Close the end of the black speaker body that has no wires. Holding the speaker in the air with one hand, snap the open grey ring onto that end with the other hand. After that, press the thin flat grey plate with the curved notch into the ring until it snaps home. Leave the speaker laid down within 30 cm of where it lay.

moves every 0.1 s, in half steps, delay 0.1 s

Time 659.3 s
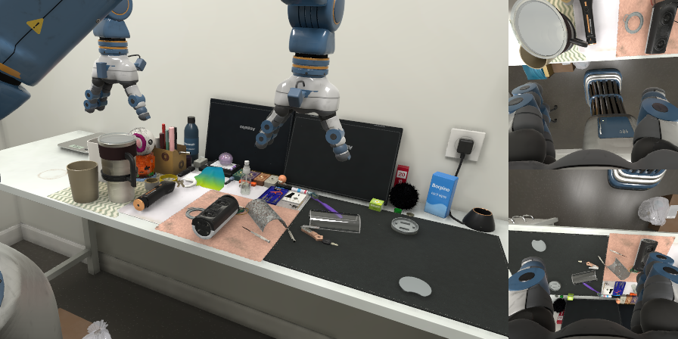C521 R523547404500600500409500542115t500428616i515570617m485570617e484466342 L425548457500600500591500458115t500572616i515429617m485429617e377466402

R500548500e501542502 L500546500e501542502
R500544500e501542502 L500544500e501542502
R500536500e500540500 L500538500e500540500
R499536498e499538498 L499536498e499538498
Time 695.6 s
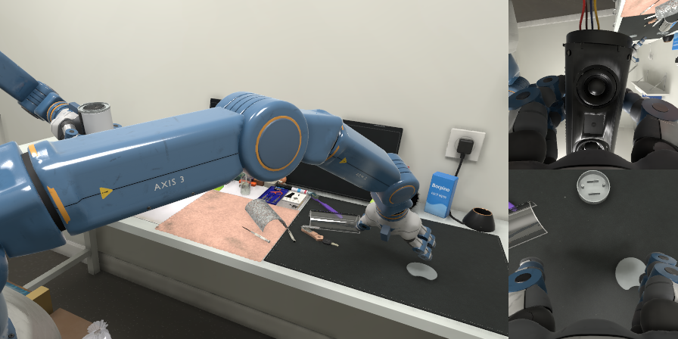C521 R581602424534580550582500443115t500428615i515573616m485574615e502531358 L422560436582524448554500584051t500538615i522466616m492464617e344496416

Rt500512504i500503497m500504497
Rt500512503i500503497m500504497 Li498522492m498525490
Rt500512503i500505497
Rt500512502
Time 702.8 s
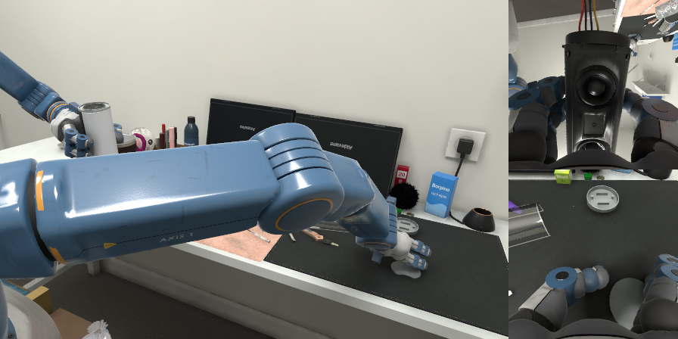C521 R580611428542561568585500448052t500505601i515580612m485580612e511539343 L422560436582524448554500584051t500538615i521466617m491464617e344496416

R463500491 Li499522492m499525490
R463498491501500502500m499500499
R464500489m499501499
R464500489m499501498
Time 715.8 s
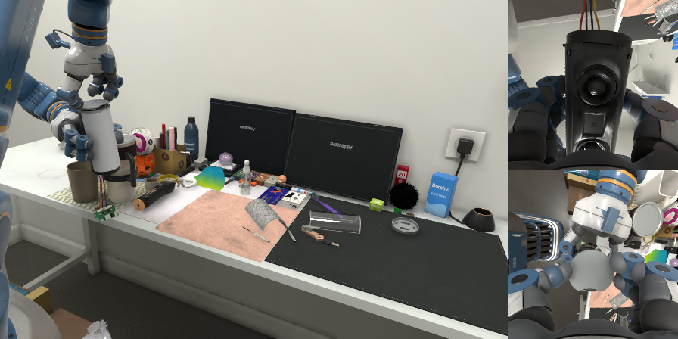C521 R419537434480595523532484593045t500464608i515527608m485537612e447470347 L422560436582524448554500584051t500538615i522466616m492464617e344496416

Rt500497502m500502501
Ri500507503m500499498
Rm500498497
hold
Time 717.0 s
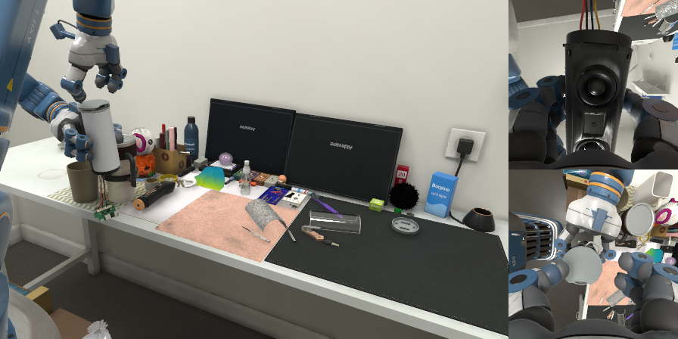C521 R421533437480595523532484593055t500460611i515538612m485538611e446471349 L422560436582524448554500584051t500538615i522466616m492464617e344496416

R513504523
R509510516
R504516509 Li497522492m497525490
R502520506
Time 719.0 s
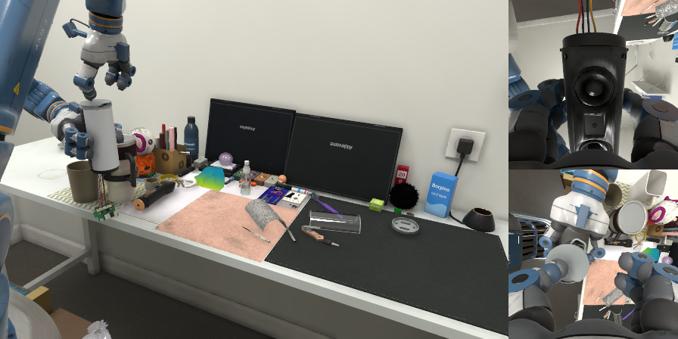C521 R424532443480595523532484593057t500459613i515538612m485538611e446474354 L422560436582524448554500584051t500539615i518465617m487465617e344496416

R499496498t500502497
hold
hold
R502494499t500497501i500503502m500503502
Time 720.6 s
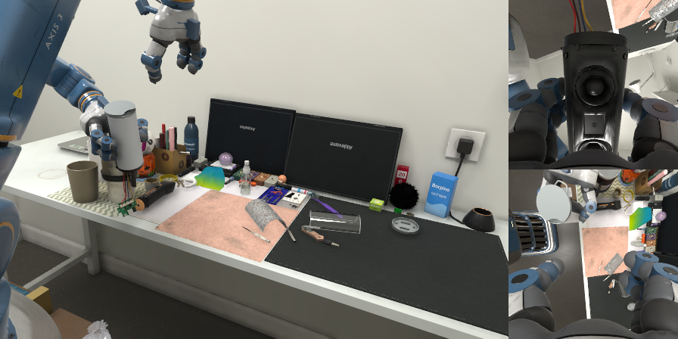C521 R463520434485595527552484584070t500453615i515546616m485545616e458471344 L435561440569546444569484571051t500539615i519465617m489465617e355497417

R576496442499514498500 L545500513530516510500
R572500436500514500500 L542502513529518508500
R566504432500516500500 L542504513529518508500
R557506436500514500500 L542504513529518508500
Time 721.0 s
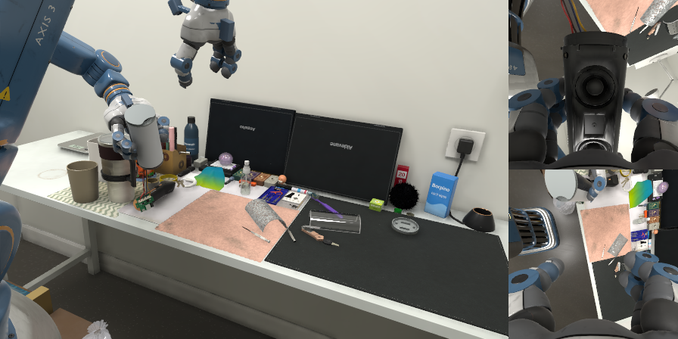C521 R480520421489595529561484577070t500453615i515546616m485545616e462469333 L445562444557563447579475556051t500539615i519465617m489465617e366498417

R546506442500510500500 L541504511529518508500
R531504459499508498500 L540504513529518508500
R518502474 L540504513530518510500
R508502487500502500500 L540508513530516510500i500523490m500524490
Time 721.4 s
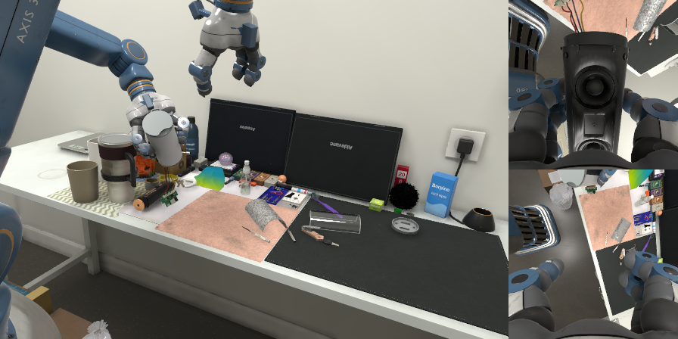C521 R489521410492595530567483572070t500453615i515546616m485545616e464468323 L454563447546577456588470538051t500539615i519465617m489465617e378500416

L538508511529516508500
L538506511529518508500
L537508512529518508500
L536510511529518508500
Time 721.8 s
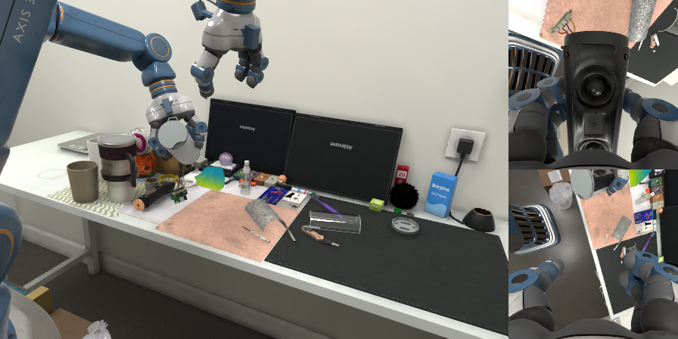C521 R490521409492595530567483572070t500453615i515546616m485545616e464468322 L463565449534589469594470518051t500539615i520466617m490465617e389503412

L534510509529518508500
L534510509529518508500
L533512510530518510500
L532512509530518510500
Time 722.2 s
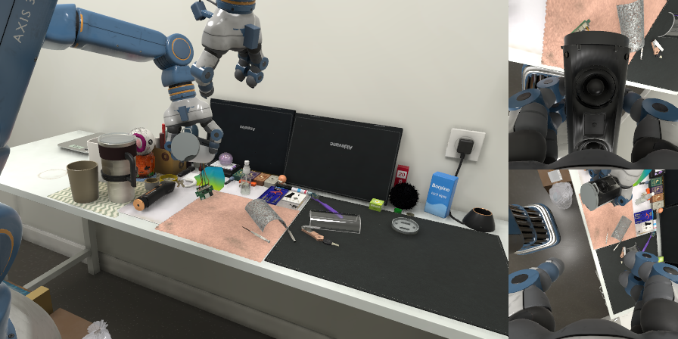C521 R490521409492595530567483572070t500453615i515546616m485545616e464468322 L471568452525596485597475499051t500539615i520466617m490465617e399508408

L530512507529518508500
L528512507529518508500
L526514508529518508500
L525514506529518508500
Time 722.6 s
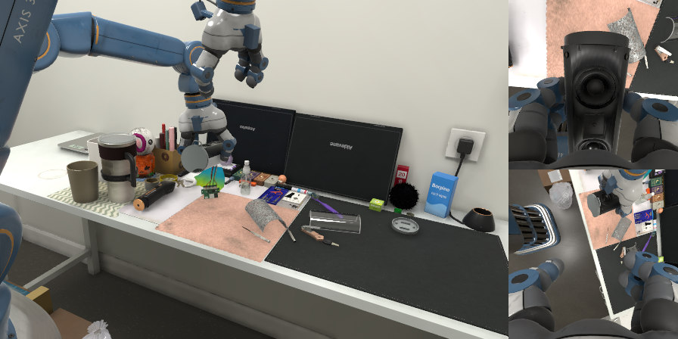C521 R490521409492595530567483572070t500453615i515546616m485545616e464468322 L477571454518598502597483482051t500539615i520466617m490465617e407511403

L522516506529516508500
L519520505526516508500
L518524507525514506500
L514532509520510503500
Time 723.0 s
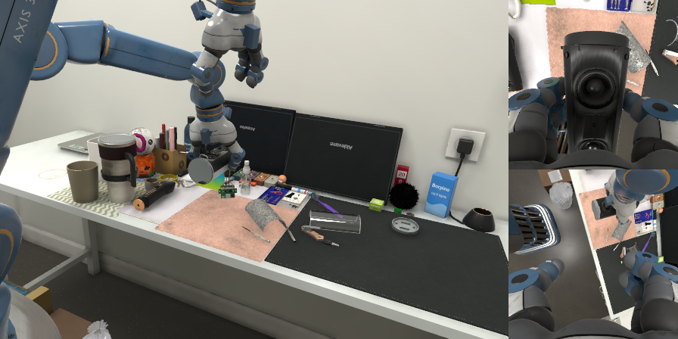C521 R490521409491595530567483572070t500453615i515546616m485545616e464468322 L482575455513597521594495467051t500539615i520466617m490465617e413512398

L509540508513506500500
L504546509508502501500
L504548509506500498500
L504550509505500496500
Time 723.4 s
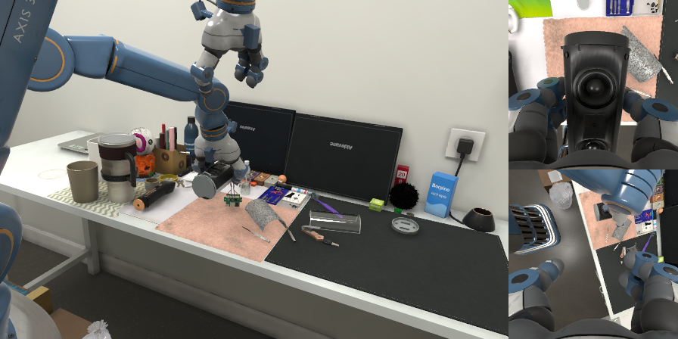C521 R490521409492595530567483572070t500453615i515546616m485545616e464468322 L484584457512594531592501462051t500539615i520466617m490465617e416516397

L502550506
L498548497498500501500
L494544489497500502500
L493538480492500503500
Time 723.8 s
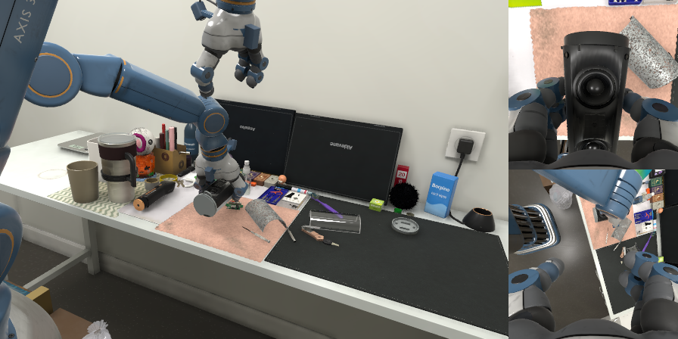C521 R490521409491595530567483572070t500453615i515546616m485545616e464468322 L485597458513594532592500462051t500539615i520466616m490465617e418521398

L488536474488500504500
L489532476488500504500
L491528479491500504500
L495522486494500502500
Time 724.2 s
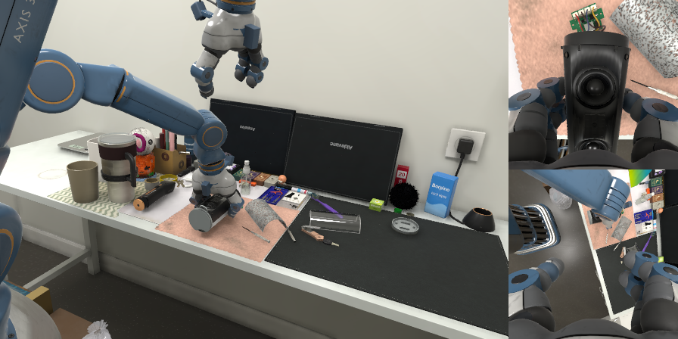C521 R490521409491595530567483572070t500453615i515546616m485545616e464468322 L483605453510596525592500462051t500539615i520466616m490465617e418524398

L497516492496500501500
L498510497
L499504498
L500500500
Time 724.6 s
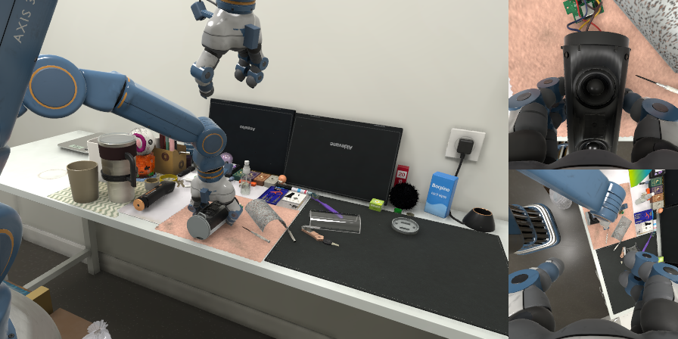C521 R490521409491595530567483572070t500453615i515546616m485545616e464468322 L482609452509597522592500462051t500539615i520466616m490465617e418526399

Li500523491m500524490
hold
hold
hold
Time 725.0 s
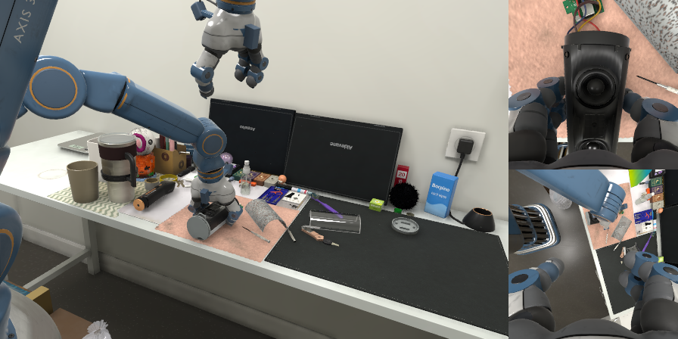C521 R490521409491595530567483572070t500453615i515546616m485545616e464468322 L482609452509597522592500462051t500539615i521466616m490465617e418527399

hold
hold
L499502498
L499504498
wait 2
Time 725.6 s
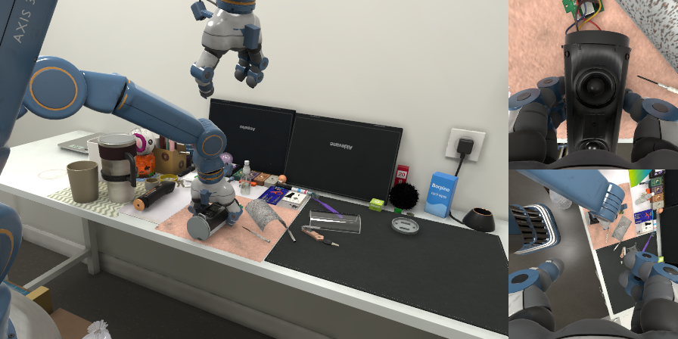C521 R490521409491595530567483572070t500453615i515546616m485545616e464468322 L482610452509597522592500462051t500539615i521466616m490465617e418527399

L500502500t500478492i499517494m500519494
Lt500492499i500506499m500507499
Lt500501500i500500501m500500501
Lt500501500i500499500m500499500
Lt500502500i500499500m500499500
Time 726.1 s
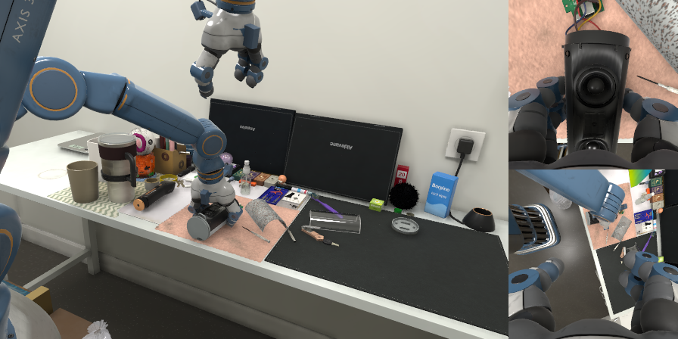C521 R489521409492595530567483572070t500453615i515546616m485545616e464468322 L482610452509597522592500462052t500539616i521465617m490464617e418527399

Li500498499m500498499
Lt500505500i499493500m499494500
Lt500512500i497487500m497488500
Lt500518500i496482501m496484500
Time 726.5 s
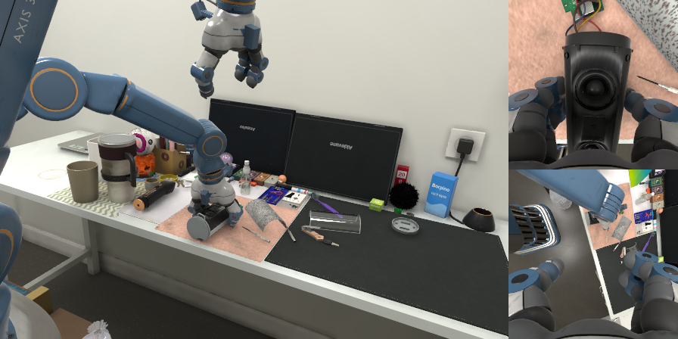C521 R490521409491595530567483572070t500453615i515546616m485545616e464468322 L482610452509597522592500462058t500542616i521463617m490461617e419527399

Lt500519500i496480500m496481500
Lt500512500i497485500
hold
Lm499496500
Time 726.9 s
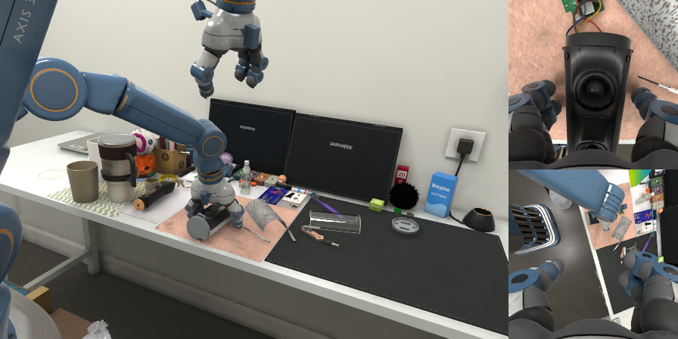C521 R490521409491595530567483572070t500453615i515546616m485545616e464468322 L482610452509597522592500462094t500560616i517444618m486444618e418527399

Lm499498500
hold
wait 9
L499498498
L499492498
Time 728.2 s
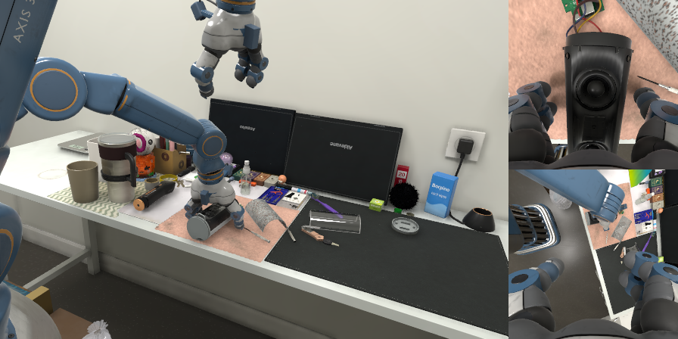C521 R490521409491595530567483572070t500453615i515546616m485545616e464468322 L482610452509597522592500462100t500562616i516440617m485440618e418527399

L500486497
L498474494
L497462492
L495446486
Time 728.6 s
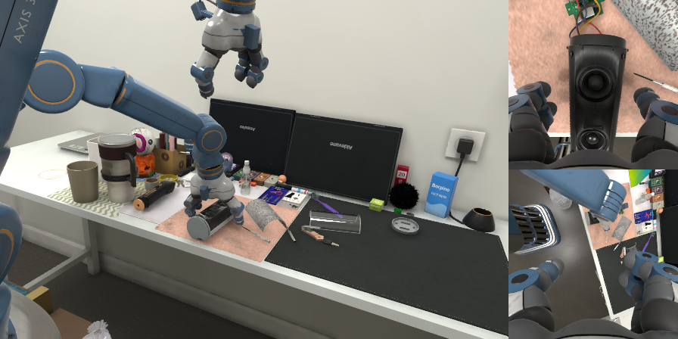C521 R490521409491595530567483572070t500453615i515546616m485545616e464468322 L482606451509597522592500462100t500562616i516440617m485440618e418524398

L493436480e483444491
L489426473e478434487
L486422468
L486424468
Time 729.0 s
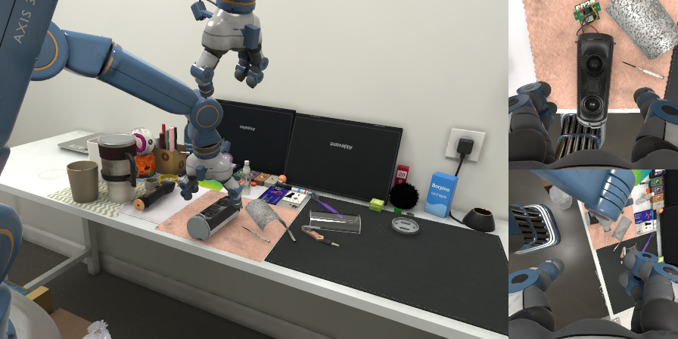C521 R490521409491595530567484572070t500453615i515546616m485545616e464468322 L480591446510597523592500462100t500562616i516440617m485440618e415512396

L487436470
L490454477
L495470486
L496486495
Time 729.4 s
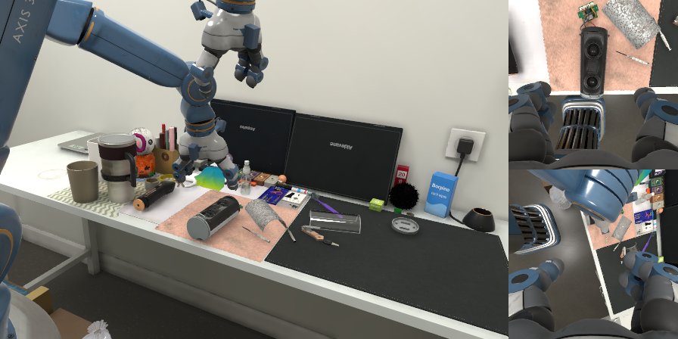C521 R490521409491595530567483572070t500453615i515546616m485545616e464468322 L477579440509597522592500462100t500562616i516440617m485440618e410500391

hold
hold
hold
hold
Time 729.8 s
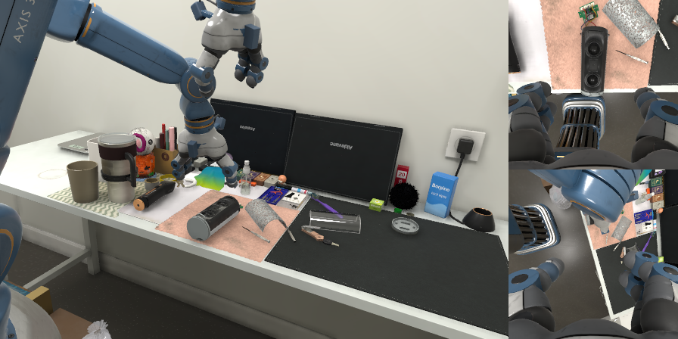C521 R490521409491595530567483572070t500453615i515546616m485545616e464468322 L477578440509597522592500462100t500562616i516440617m485440618e410499391

hold
hold
hold
hold
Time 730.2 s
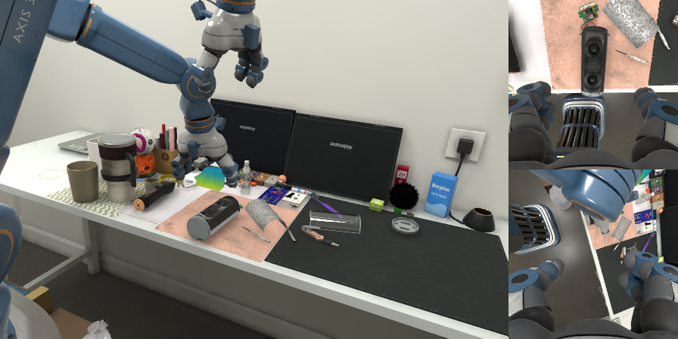C521 R490521409491595530567483572070t500453615i515546616m485545616e464468322 L477578440509597522592500462100t500562616i516440617m485440618e410499391

done
